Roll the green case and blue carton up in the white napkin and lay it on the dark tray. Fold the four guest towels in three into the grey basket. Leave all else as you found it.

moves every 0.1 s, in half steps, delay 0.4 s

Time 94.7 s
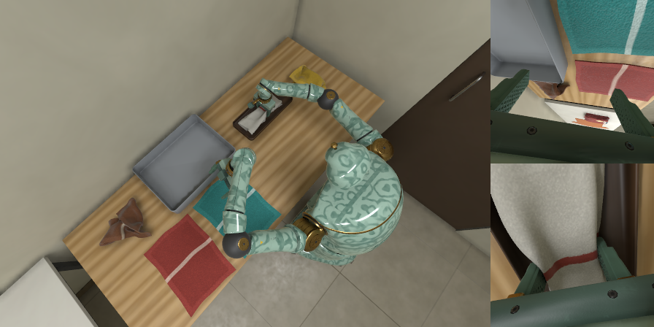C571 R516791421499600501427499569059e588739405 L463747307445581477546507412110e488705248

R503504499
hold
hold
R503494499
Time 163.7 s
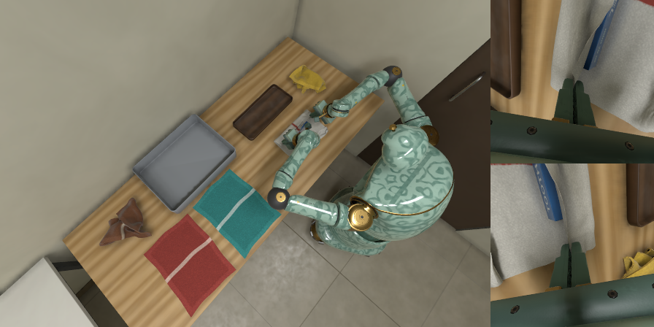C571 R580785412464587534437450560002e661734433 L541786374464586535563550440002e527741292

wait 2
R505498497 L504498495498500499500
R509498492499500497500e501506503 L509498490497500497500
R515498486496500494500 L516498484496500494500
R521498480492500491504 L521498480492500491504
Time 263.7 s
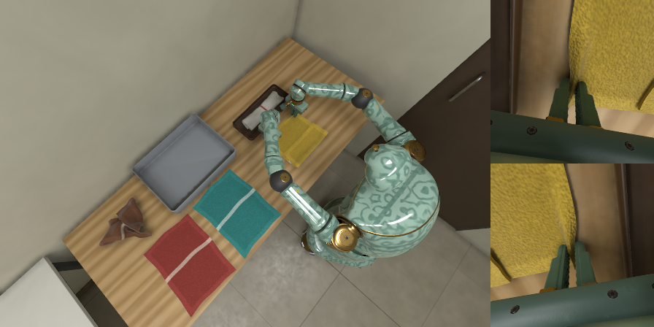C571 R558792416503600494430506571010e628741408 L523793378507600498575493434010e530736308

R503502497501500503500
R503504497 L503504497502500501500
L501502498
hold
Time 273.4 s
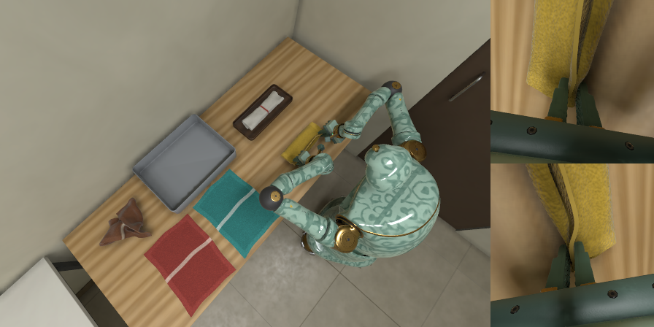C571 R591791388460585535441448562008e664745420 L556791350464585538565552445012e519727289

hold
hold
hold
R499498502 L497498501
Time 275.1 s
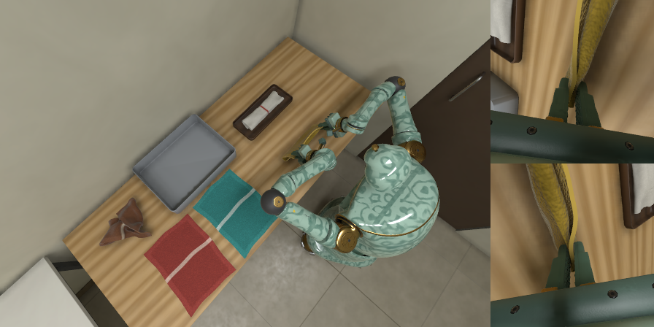C571 R586773390455581539445441559008e663736419 L551772352459580543561559448010e520718284

R458450512504500506500 L458450512503500503500
R454454512 L453456514503500503500
R451460515503500503500 L448460517503500505500
R448466517503500503500 L448464519503500503500
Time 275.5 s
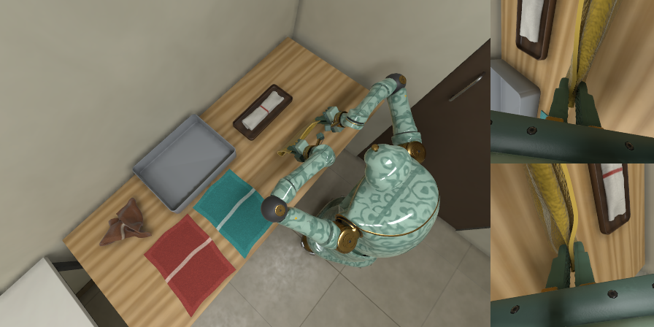C571 R579759392453577543447436556008e659728417 L543759354455577546559564450010e520712277

R457474515503500503500 L457472515
R469480511 L467482510
R484490505 L484490505501500503500
hold
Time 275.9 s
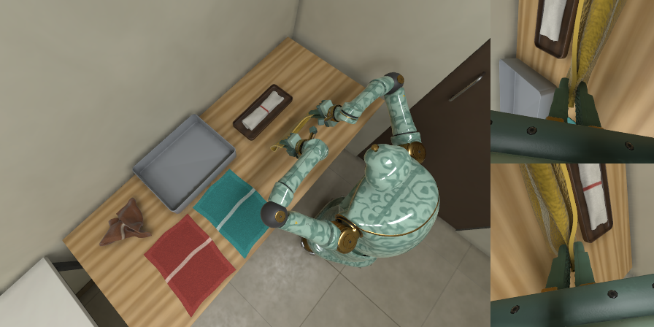C571 R569750395451575544449434555008e653724415 L533750357454575547557566451010e519711272

hold
R503498499
hold
hold
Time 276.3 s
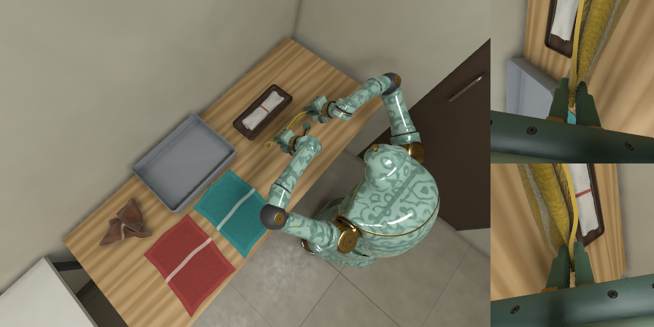C571 R563747397450575544449434555008e649722413 L527747359453574548557567452010e519711270

hold
hold
hold
hold
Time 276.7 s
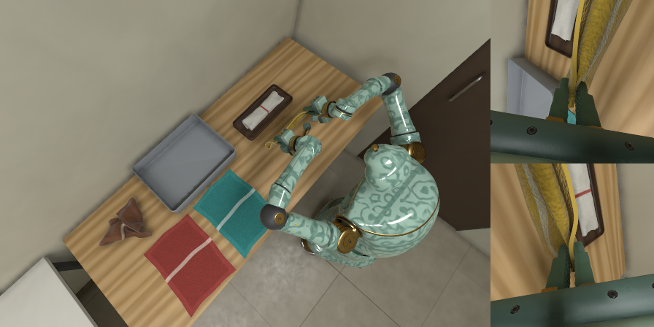C571 R563747397450574544449433555008e649722413 L527747359453574548557567452010e519711270

hold
hold
hold
hold
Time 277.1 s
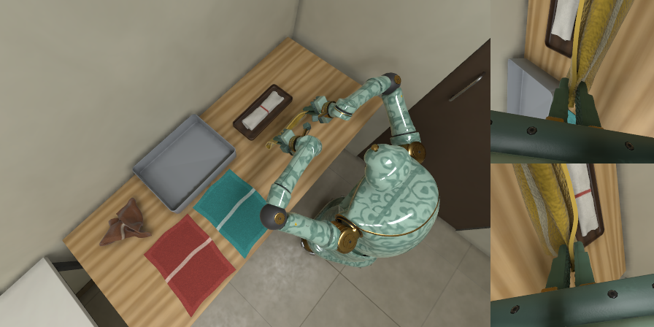C571 R563747397450574544449433555008e649722413 L527747359453574548557567452010e519711270

hold
hold
hold
hold
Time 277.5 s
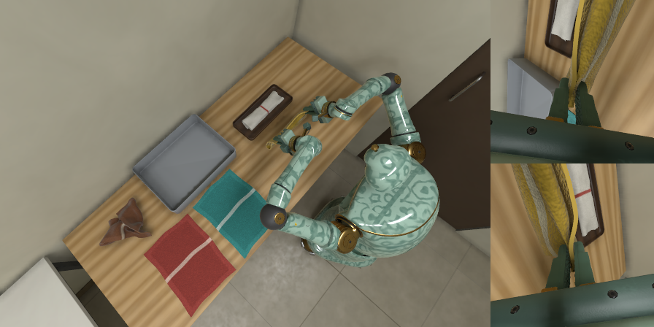C571 R563747397450574544449433555008e649722413 L527747359453574548557567452010e519711270

hold
hold
hold
hold
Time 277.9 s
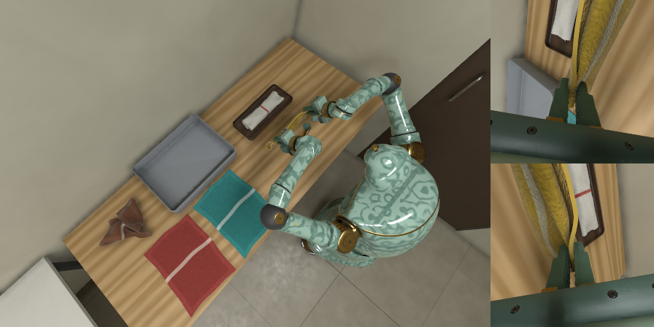C571 R563747397450574544449433555008e649722413 L527747359453574548557567452010e519711270

hold
hold
hold
hold
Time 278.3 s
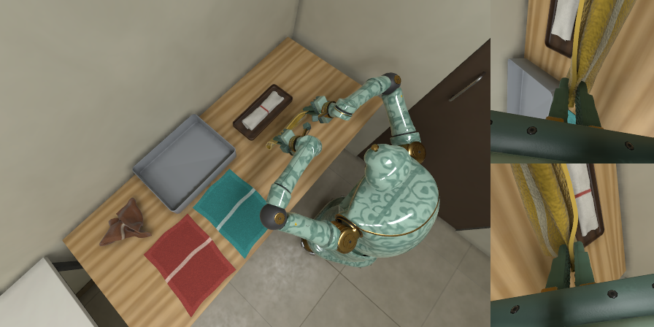C571 R563747397450574544449433555008e649722413 L527747359453574548557567452010e519711270

hold
B501503500
B502511500
B504520500
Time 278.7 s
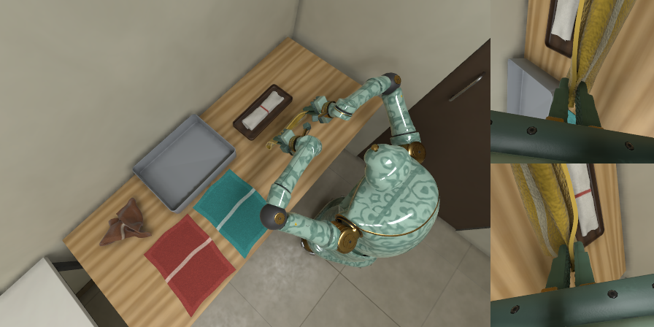C571 R563747397450574544449433555008e649722413 L527747359453574548557567452010e519711270

B507529500
B509537500
B511545500
L499500497 B512551500
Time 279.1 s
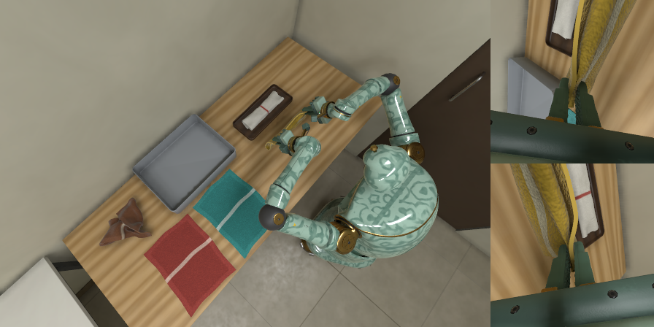C571 R561747395450574544449433555008e647722412 L525747358453574548557567452010e517711269

B513557499
B514563499
B515566500
B516569500
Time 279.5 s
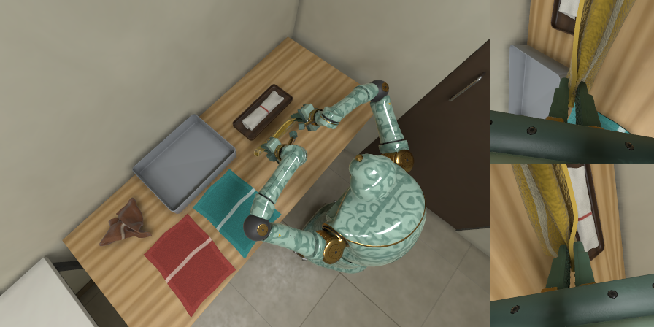C571 R547747386450574544449433555008e634722404 L511747348453574548557567452010e504711261

B516570500
B516571500
B516569500
B516566500
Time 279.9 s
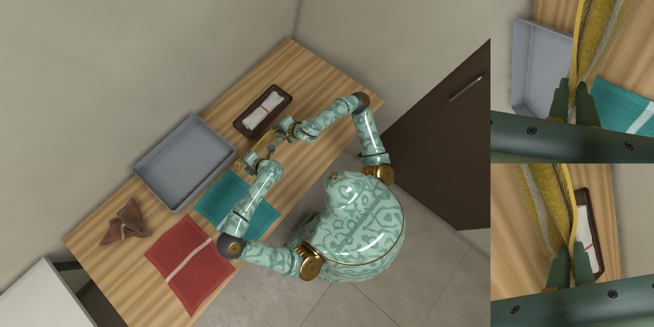C571 R524747371450574544449433555008e612722389 L488747333453574548557567452010e482711247

B515563500
B514559499
B512553499
B510546500
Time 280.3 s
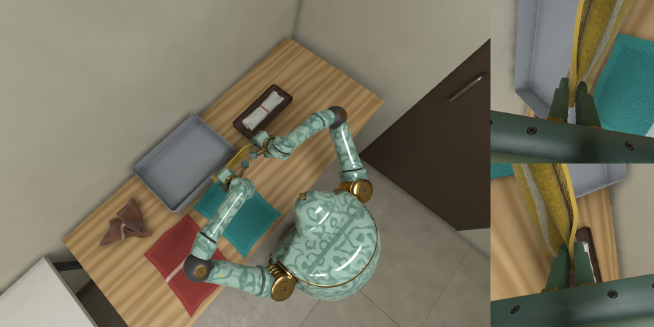C571 R498747355450574544449433555008e587722373 L462747317453574548557567452010e457711230

B509538500
B507530500
B505522500
B503513500
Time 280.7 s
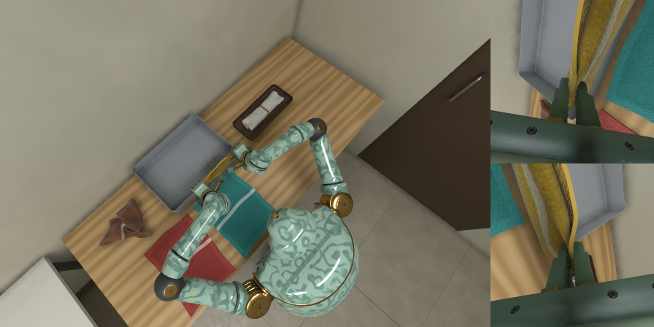C571 R478747342450575545449433555008e565722359 L441747304453574548557567452010e435711217

hold
hold
hold
hold
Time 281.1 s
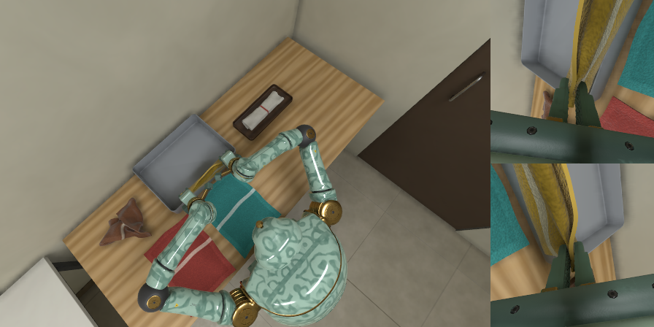C571 R467747335450575545449433555008e554722351 L431747297453574548557567452010e423711209

hold
hold
R485498514503500503500 L487498515501500503500
R467498531504500506500 L469498532505500504500
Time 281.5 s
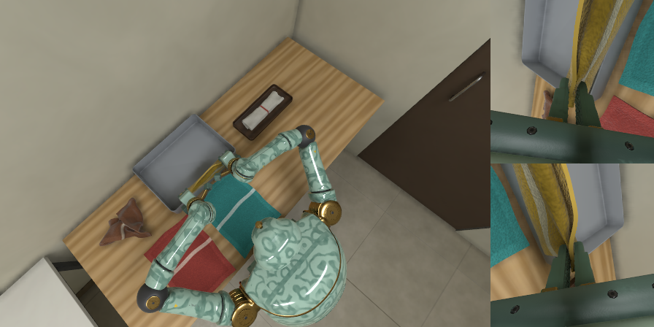C571 R467747335450574545449433555008e553722351 L431747297453574548557567452010e422711209

R448500550506500506500 L450500551506500506500
R438500560508500509500 L438498560508500509500
R435500563508500509500 L435496565510502509500
R435500563510500509500 L437498564510502509500
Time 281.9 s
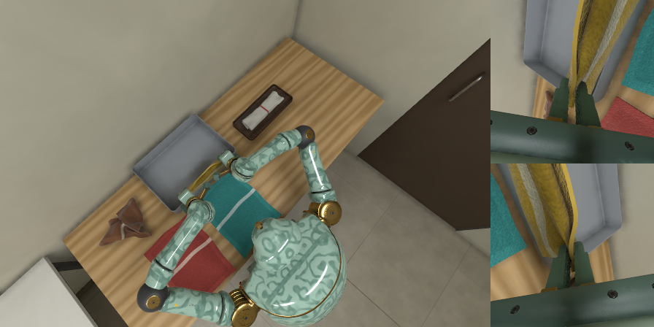C571 R465747337449573545450432554008e552722351 L429747299452574548556568452010e422711209

R436500561510500509500e473508491 L438500562508500509500
R438500560508500509500 L438500560508500509500
R438502560508500509500 L440502560510502508500
R438510560508500509500 L440508560510502508500
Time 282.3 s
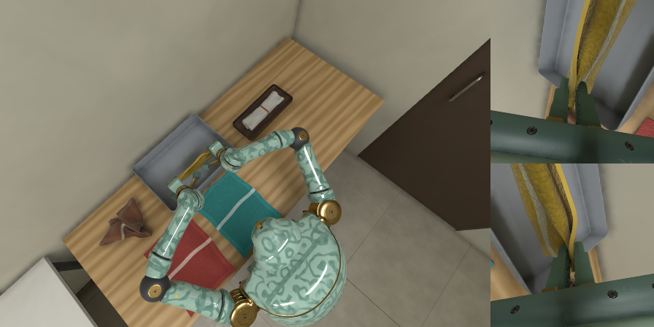C571 R452748349446569548453428551008e548726350 L416747312449569552553572456010e422715215

R439516558508500509500 L438514560508500507500
R441520557508500509500e461518483 L441518558508500509500
R445524551506500506500e463516479 L447522552508500509500
R452526545506500506500 L453526548
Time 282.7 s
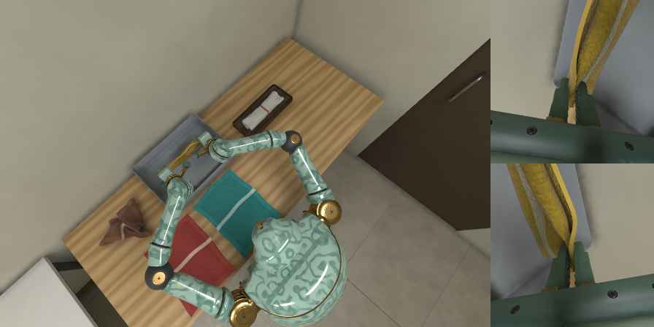C571 R439748362443563552457423547008e541729348 L403749325446564555549577459010e423720223

R461532536 L462530538
R469536530 L470536532
R473544525 L475542525
R477548520 L480546521
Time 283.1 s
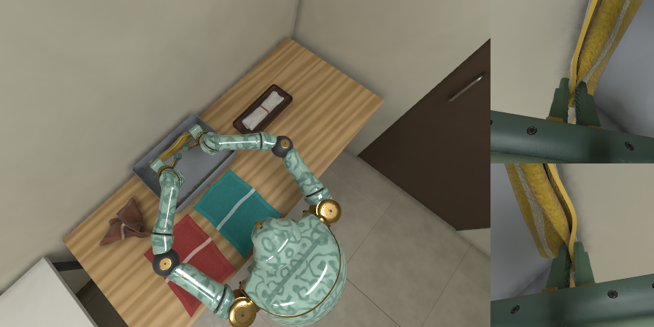C571 R427754374440559555461419544008e532733344 L391754336443559557545581463010e425727232

R486548512 L487548513
R497546503500500500500 L496544505
R507542492495500496500 L508542494497502495500
R516540484490500491500 L516542484491500489500
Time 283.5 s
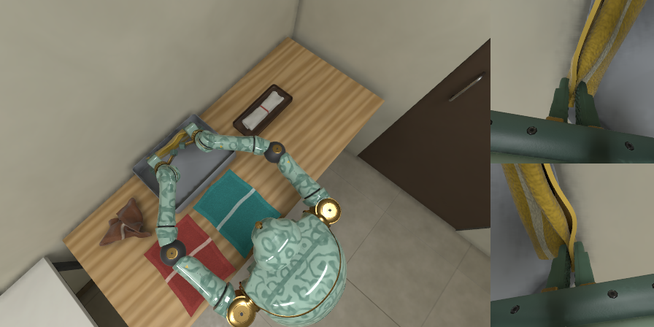C571 R420763381440558555462418543008e525739340 L384763343442558558545581463010e428734240

R521538480489500488500 L522538478487500487500
R526536477487500487500 L525536476487500487500
R526534477487500487500 L525534476487500487500
R525532476488500486500 L523534476486500485500
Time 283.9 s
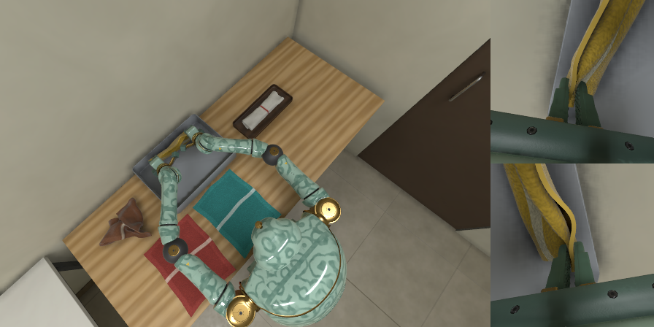C571 R420773381441560554460420545008e523745339 L384773343444560557547580462010e429740242

R525530476488500486500 L525530475486500485500
R525526476487500487500 L525528475487500487500
R523520482489500490500 L521520480490500491500
R517512487492500491500 L515514486492500491500
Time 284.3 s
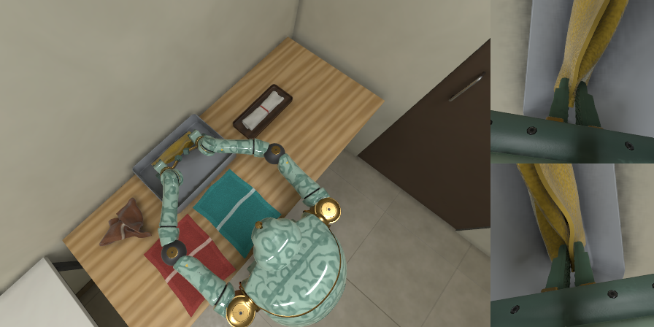C571 R424780376447570548453429552008e525746341 L388780339450570551553572455010e427741240

R509504492 L509506492
L504500495
L501498496498500499500
R501500498498500499500
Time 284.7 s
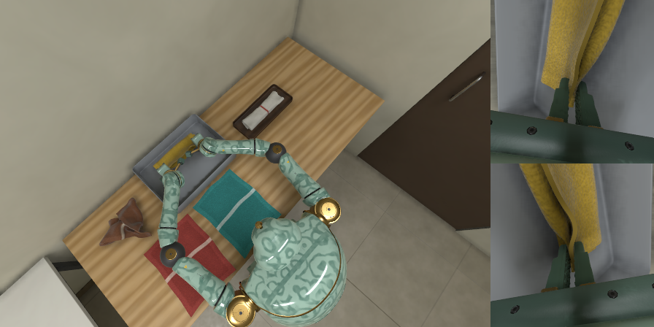C571 R429786372453577542447437557008e527746342 L393786335456577546559563450010e426741238

hold
hold
hold
R503498499500500500517 L502498501500500500515
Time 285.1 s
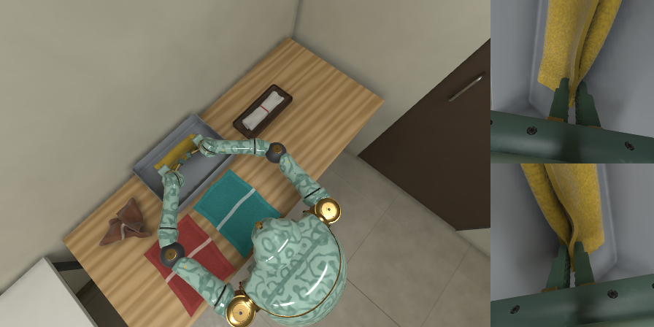C571 R429786372454578541447438558008e527746343 L393787334457579544560562449010e426741238

hold
hold
hold
hold
hold
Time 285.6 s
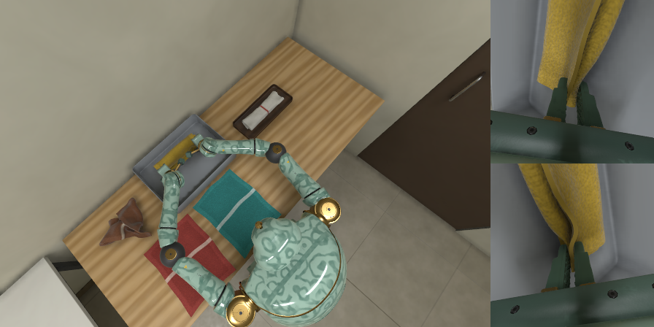C571 R429786372454579541447438558016e527746343 L393787334457579544560562449025e426741238

hold
R507496492497498497500 L507496492497500497500
R515496486492498491500 L516496484492500491500
R524496478489500488500 L523494476487500487500
R528496471486500485503 L528492471486500485503
R533492469483500482500 L531492468484500484500
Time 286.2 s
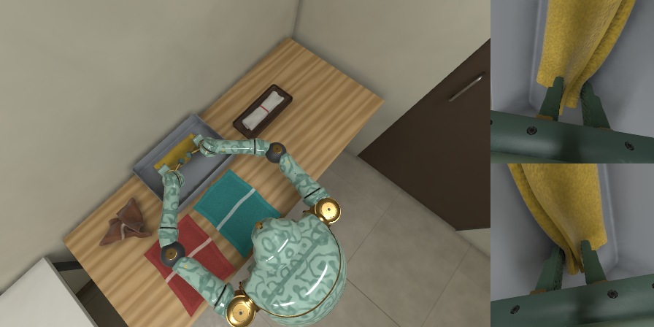C571 R430786372454579541446439558025e527746343 L393787334457579544560561448025e426741239

R535486471485500482504 L534488467482500484500
R532474473489500488500 L531474470487500487500
R527460475494500494503 L527460475494500494506
R525442476 L523442476
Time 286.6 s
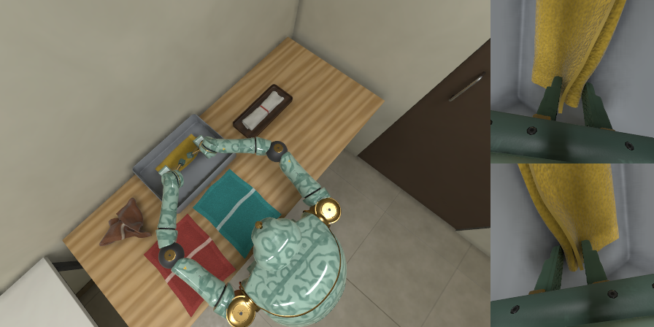C571 R434786367461586533441449562028e528743343 L398786329465586537565551443028e426738238

R525430476499500497504 L525432476499498497503
R528426473 L528428471
R531428470500500500503 L531428468500500500503
R537426464 L537428464
